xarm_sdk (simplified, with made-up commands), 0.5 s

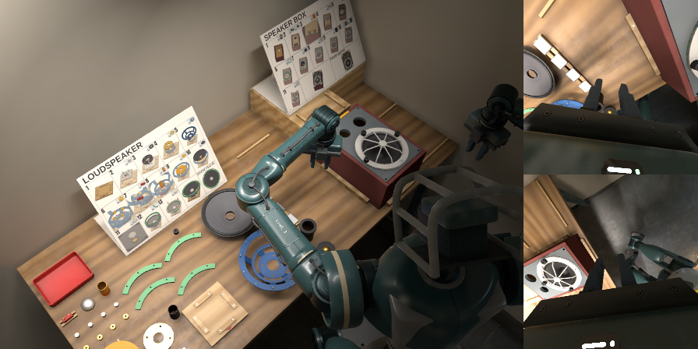R 409 -272 313, -1 -1 -100, -92 -40 1, 26. L 516 145 191, 1 -1 -100, -26 -97 1, 31. Base. Camera -392 448 1430, 58 -8 -81, -14 -99 0
right.set_servo_cartesian([409.1, -271.6, 312.7, 179.3, -0.1, -66.5])
right.set_gripper_position(198)
left.set_servo_cartesian([516.0, 145.3, 191.4, 179.7, -0.6, -15.0])
left.set_gripper_position(237)
base.move(0.0, 0.0, 0.0)

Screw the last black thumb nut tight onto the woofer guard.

right.set_servo_cartesian([409.1, -271.5, 312.9, 179.3, -0.1, -66.5])
left.set_servo_cartesian([496.9, 272.0, 177.4, 179.4, -0.5, 8.6])
